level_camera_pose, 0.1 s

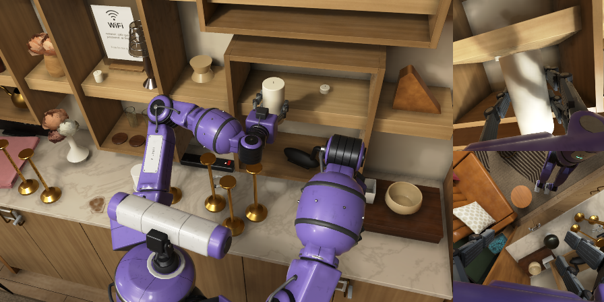R 189 872 589, 0 100 0, -49 0 87, 128. L 83 889 1084, 34 9 94, -94 0 34, 69. Camera 2422, -6 71 70, 100 8 0
R547718397500600500451500587128 L521722521534509594406500534069

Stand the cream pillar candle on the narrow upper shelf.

L531723527536508593407500536059
